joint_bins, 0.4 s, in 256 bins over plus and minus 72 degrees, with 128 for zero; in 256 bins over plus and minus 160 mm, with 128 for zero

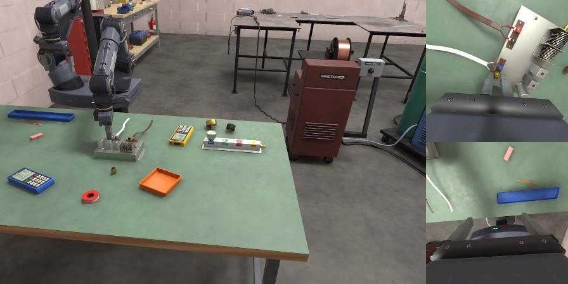R joints 92 -51 102 87 30 86 10, 376 30 260, 0 0 -100, 0 -100 0, 110. L joints 0 48 -17 67 -8 62 101, 587 317 57, 0 0 -100, 95 32 0, 15. Torso joints 517. Base. Camera 1637 842 697, -85 -7 -52, -10 99 3

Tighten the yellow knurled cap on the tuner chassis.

128 128 128 128 128 128 128 255 122 131 115 126 140 129 178 0 128 128 128 128
